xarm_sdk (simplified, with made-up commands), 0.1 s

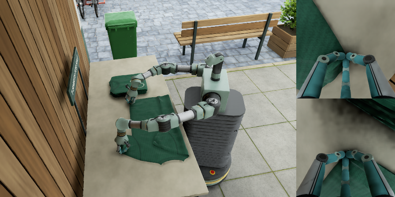R 706 -41 815, 29 11 -95, -89 -33 -31, 4, tips 0 -11 144, 9 4 144, -9 4 144. L 643 479 815, 6 23 -97, 22 94 24, 3, tips 0 10 144, 9 -4 144, -8 -4 144. Base. Camera 247 1364 2117, 15 -74 -65, -98 -17 -4
right.set_servo_cartesian([706.3, -40.6, 814.8, -162.0, 0.0, -69.7])
right.set_gripper_position(22)
right.move_thumb(0.0, -10.5, 144.4)
right.move_index(8.5, 3.8, 144.3)
right.move_middle(-8.6, 4.3, 144.1)
left.set_servo_cartesian([642.6, 478.7, 815.0, 166.0, 0.2, 166.6])
left.set_gripper_position(21)
left.move_thumb(0.0, 10.2, 144.3)
left.move_index(8.7, -4.3, 143.7)
left.move_middle(-8.4, -3.7, 144.0)
base.move(0.0, 0.0, 0.0)

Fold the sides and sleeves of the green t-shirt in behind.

right.set_servo_cartesian([704.4, -38.6, 813.7, -162.0, 0.1, -69.7])
right.set_gripper_position(16)
right.move_thumb(0.0, -11.0, 146.4)
right.move_index(10.2, 6.2, 146.9)
right.move_middle(-10.6, 6.1, 146.5)
left.set_servo_cartesian([640.1, 477.6, 814.9, 166.0, 0.2, 166.5])
left.set_gripper_position(107)
left.move_thumb(0.0, -11.6, 130.2)
left.move_index(-17.6, 10.4, 121.7)
left.move_middle(19.0, 11.0, 121.0)
